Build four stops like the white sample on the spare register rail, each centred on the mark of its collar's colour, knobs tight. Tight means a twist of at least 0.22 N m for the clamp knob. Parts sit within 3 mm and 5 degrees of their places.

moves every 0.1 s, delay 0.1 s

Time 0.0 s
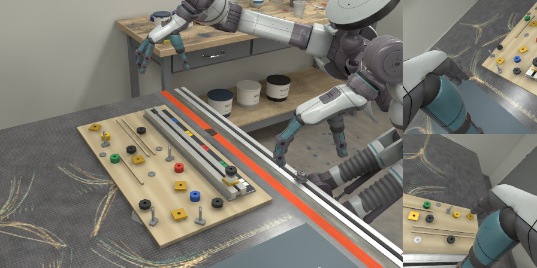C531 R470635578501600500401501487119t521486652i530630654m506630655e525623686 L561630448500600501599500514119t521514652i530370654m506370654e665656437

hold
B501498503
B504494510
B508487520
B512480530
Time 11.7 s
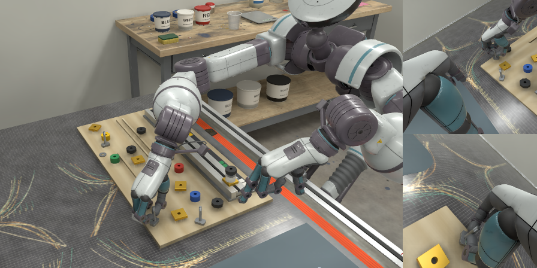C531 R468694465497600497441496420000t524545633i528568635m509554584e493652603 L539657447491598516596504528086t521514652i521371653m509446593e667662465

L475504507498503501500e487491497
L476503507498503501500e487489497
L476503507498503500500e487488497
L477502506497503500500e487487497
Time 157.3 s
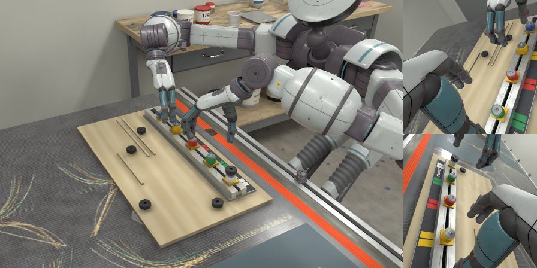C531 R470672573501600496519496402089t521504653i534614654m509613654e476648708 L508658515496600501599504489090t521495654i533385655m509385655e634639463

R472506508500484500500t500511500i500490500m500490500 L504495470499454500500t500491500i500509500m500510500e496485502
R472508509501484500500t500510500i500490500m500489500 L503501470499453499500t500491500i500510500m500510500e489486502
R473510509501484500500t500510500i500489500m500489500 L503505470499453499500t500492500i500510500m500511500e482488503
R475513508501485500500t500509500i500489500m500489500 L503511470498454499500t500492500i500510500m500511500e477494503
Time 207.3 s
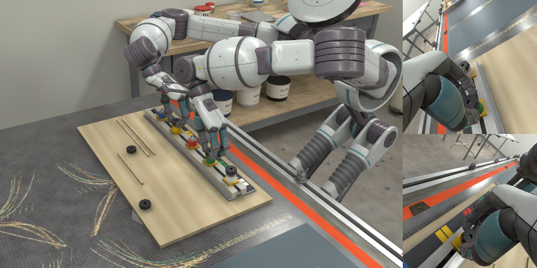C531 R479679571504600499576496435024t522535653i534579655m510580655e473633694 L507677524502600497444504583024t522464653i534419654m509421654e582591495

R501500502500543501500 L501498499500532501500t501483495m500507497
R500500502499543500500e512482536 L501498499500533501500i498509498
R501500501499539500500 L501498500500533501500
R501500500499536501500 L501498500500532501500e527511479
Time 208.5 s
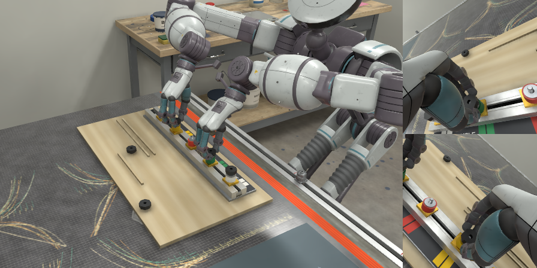C531 R479679571499600497426497433024t521535653i534579655m509580654e477620705 L508677524498600497577504564023t523464653i534419655m509421654e620610470

R500499499501513501500t500503500i500499500m500499500 L501497500501511501500t500498500i500501500m500501500
R500500499501494501500t499500500i500501500m500501500 L500498501501493501500t500501500i499500500m500499500
R500500501500477500500 L500498502501485500500i499500500
R500500501500468500500t500500499i500501500m500501500 L500499502500484500500t500500499e483492506
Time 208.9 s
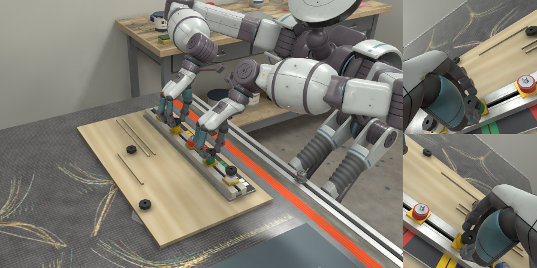C531 R479679571498600498423497436027t521532653i534580655m509581655e477619702 L508677524497600497579504561027t523465653i533418655m509419655e622611469

R499500501500463500500i500501500m500501500 L500500501500484500500t500501500i500500499m500500499
R499500501500462500500t500497500i500504500m501504500e505511521 L500500501500484500500t500504500i500497499m500497499
R499500501499463499500t500495501i500507500m500507500 L500500500500484499500t499506500i500495499m500494499
R499500500499464499500t501496501i500505500 L500500500500485499500t499504500i500495500e482492508
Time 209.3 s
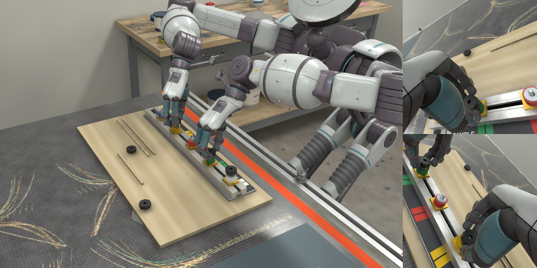C531 R479679571498600498465498406032t521531653i534583655m510584655e479624711 L508677524497600497563504577032t523468653i533415654m509417654e615609472

R499500500499464499500t501499500m500502500 L499500500499485499500i500498500m500497500
R499500500500465499500 L499501500499485500500t499500500i500501500
R499501500500464499500m500499500 L500501500500485500500m500501501
R499500499500461499500e491516479 L500500500500486499500e484494508
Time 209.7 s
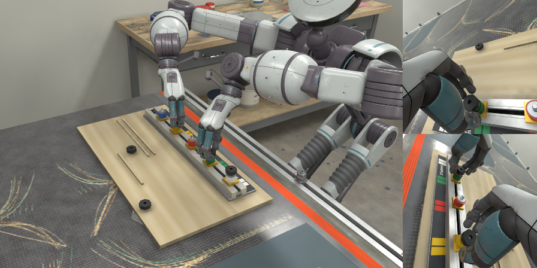C531 R479679571500600498515498401037t521529653i534587655m509587655e478629712 L508677524498600497545504589038t522471653i533413654m509413654e608606475

R499500499500460499500t500503500i500496500m500497500 L500500500499486499500t500498500i500501500
R499500500500459499500t500505500i500494500m500494500 L499500501499485499500t500496500i500504500m500504500
R499501500501462499500i500494500e491509465 L499500500500484500500m500505500
R500500499501471499500t500504500i500494500m500494500 L499500500500484500500t500497500i500504500m500505500
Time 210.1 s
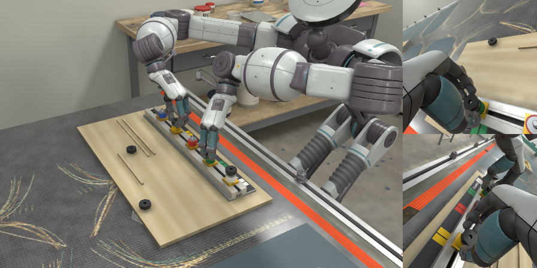C531 R479679571502600497566496425029t522532653i534582655m509583655e474636702 L508677524499600496524504597032t522468653i533416654m509416655e601605478

R501499498501482499500t500498500i499498500m500494500 L500500500500486500500t500497500i500504500m500502500
R501500500501491499500m500494500 Lt500497500i500504500m500499499
Rt500506499i499495499m500499499 L500500501499498499500t499497500i500499500m500499500
Rt501513497i499492497m499496497 Lt499500500i500501500m500501500
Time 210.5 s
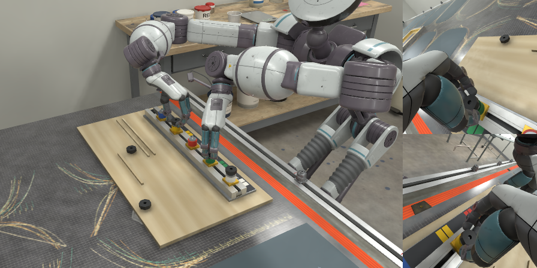C531 R479679571504600498582496442027t522532653i534581655m509578655e472638693 L508677524499600496509504599027t522465653i534418655m509418654e596604480

Rt501519496i499489497m499493496 Lt500494499i499505499m500505499
R500500500500505500500t502523494i498486496m499490496 L500500500500504500500t501486496i499509498m500508497
R500499500500515500500t502523493m500490496 L501500500501515500500t502478493i498513496m500511496e516500493
R501500500500526500500t503523493i498486496m500490496e506492527 L501499500500524500500t502480494
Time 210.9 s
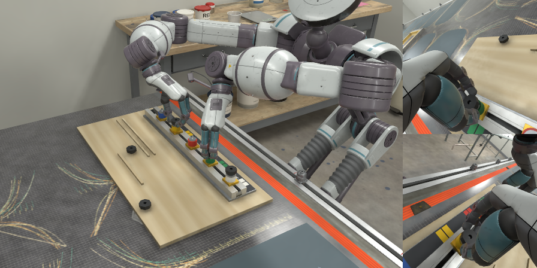C531 R479679571504600499578496438022t521535653i534579655m508577654e472638693 L508677524500600496514504599024t522463653i534419655m509420654e596604480

R501500499500535500500 L501499499500528501500t501485496i499509498m500507498
R501499499499540501500 L500499499501528501500t500483495i499510497m500507497
R501499499499541501500e510484531 L500499500501527501500t500480494i498511497m500509497
R501500499499540500500 L500499500500526501500t499479493e530509488
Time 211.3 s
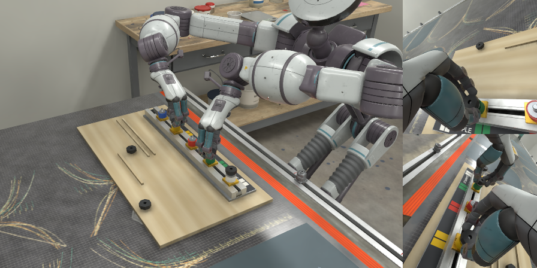C531 R479679571502600499538498408022t520535653i534578655m509577654e475634705 L508677524498600496550504586023t524463653i534419654m509421654e607606475

R501499500498537500500 L500499500500525501500
R501499500498535501500t506525493 L499499500501525500500i498512496
R501500500499535501500 L500499500501525500500e529510490
R500500499500536501500e500493498 L500500499501525501500
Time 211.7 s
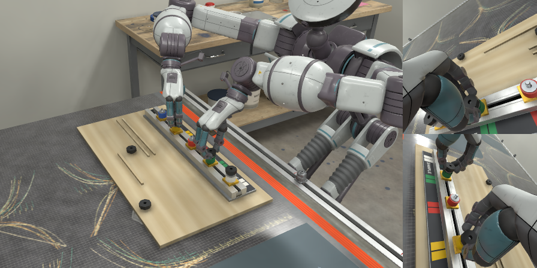C531 R479679571501600498486498401022t518534653i534577655m509577654e479626713 L508677524498600497578504563022t525463653i533419654m508421654e619610470

R501499499500538501500t509524493e495503489 L500499500501526501500
R501500499500541501500 L499499500501527500500t496479493
R500500499500542501500e493490470 L499499500501528501500
R501499499500543501500t511525493 L500499500501528501500
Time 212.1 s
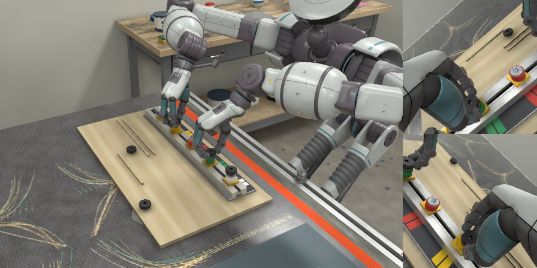C531 R479679571499600498436498423022t516535653i534577655m509578654e478624709 L508677524497600497595503530022t526463653i533419654m508422654e629613467

R501499498500543501500e493482455 L499499500501528501500t494479493i499512497
R500499499501543501500t514524493m499488495 L499499501501528500500
R500499499501541501500e496478448 L499499501501530500500t490479493m501506497e508508498
R500499498501538501500t517525493e499478451 L499500500501532500500
